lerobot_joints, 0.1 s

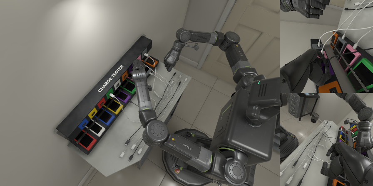R joints 87 64 -72 97 117 -78 -51, 443 -261 162, 0 1 -100, 12 99 1, 11, tips 18 28 107, 18 65 108, 6 43 74, -10 40 66, -21 40 59. L joints 101 5 -98 60 103 -32 -62, 652 -125 187, 69 -10 -72, 15 99 0, 4, tips 19 -34 106, 19 -60 108, 7 -45 62, -10 -43 56, -22 -41 51. Torso joints 277. Base. Camera 318 418 1049, 23 -42 -88, -89 -46 -1
{"right_j1.pos": 86.6, "right_j2.pos": 64.0, "right_j3.pos": -72.2, "right_j4.pos": 97.3, "right_j5.pos": 117.2, "right_j6.pos": -77.9, "right_j7.pos": -50.6, "right_grip.pos": 12, "right_thumb_x.pos": 17.9, "right_thumb_y.pos": 28.0, "right_thumb_z.pos": 106.9, "right_index_x.pos": 17.5, "right_index_y.pos": 65.1, "right_index_z.pos": 108.0, "right_middle_x.pos": 6.4, "right_middle_y.pos": 43.5, "right_middle_z.pos": 74.2, "right_ring_x.pos": -9.6, "right_ring_y.pos": 40.0, "right_ring_z.pos": 65.9, "right_little_x.pos": -21.0, "right_little_y.pos": 39.5, "right_little_z.pos": 59.0, "left_j1.pos": 101.0, "left_j2.pos": 4.8, "left_j3.pos": -98.4, "left_j4.pos": 59.7, "left_j5.pos": 103.3, "left_j6.pos": -32.5, "left_j7.pos": -61.6, "left_grip.pos": 4, "left_thumb_x.pos": 18.6, "left_thumb_y.pos": -34.2, "left_thumb_z.pos": 106.4, "left_index_x.pos": 18.8, "left_index_y.pos": -60.3, "left_index_z.pos": 108.5, "left_middle_x.pos": 6.5, "left_middle_y.pos": -45.3, "left_middle_z.pos": 62.4, "left_ring_x.pos": -9.9, "left_ring_y.pos": -43.3, "left_ring_z.pos": 55.8, "left_little_x.pos": -21.7, "left_little_y.pos": -41.4, "left_little_z.pos": 50.6, "t1.pos": 276.7, "forward.pos": 0.0, "left.pos": 0.0, "turn_left.pos": 0.0}

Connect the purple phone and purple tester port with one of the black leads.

{"right_j1.pos": 86.5, "right_j2.pos": 64.0, "right_j3.pos": -72.2, "right_j4.pos": 97.1, "right_j5.pos": 117.2, "right_j6.pos": -78.0, "right_j7.pos": -50.7, "right_grip.pos": 12, "right_thumb_x.pos": 18.0, "right_thumb_y.pos": 28.2, "right_thumb_z.pos": 106.9, "right_index_x.pos": 17.7, "right_index_y.pos": 65.7, "right_index_z.pos": 107.8, "right_middle_x.pos": 6.3, "right_middle_y.pos": 44.1, "right_middle_z.pos": 73.5, "right_ring_x.pos": -9.7, "right_ring_y.pos": 39.9, "right_ring_z.pos": 65.8, "right_little_x.pos": -21.4, "right_little_y.pos": 39.6, "right_little_z.pos": 58.7, "left_j1.pos": 100.8, "left_j2.pos": 4.0, "left_j3.pos": -98.3, "left_j4.pos": 58.1, "left_j5.pos": 103.2, "left_j6.pos": -32.5, "left_j7.pos": -62.0, "left_grip.pos": 0, "left_thumb_x.pos": 19.5, "left_thumb_y.pos": -60.9, "left_thumb_z.pos": 86.6, "left_index_x.pos": 23.5, "left_index_y.pos": -35.1, "left_index_z.pos": 88.5, "left_middle_x.pos": 6.6, "left_middle_y.pos": -44.5, "left_middle_z.pos": 63.1, "left_ring_x.pos": -10.0, "left_ring_y.pos": -43.4, "left_ring_z.pos": 55.5, "left_little_x.pos": -21.2, "left_little_y.pos": -41.0, "left_little_z.pos": 51.2, "t1.pos": 276.7, "forward.pos": 0.1, "left.pos": 0.0, "turn_left.pos": 0.0}
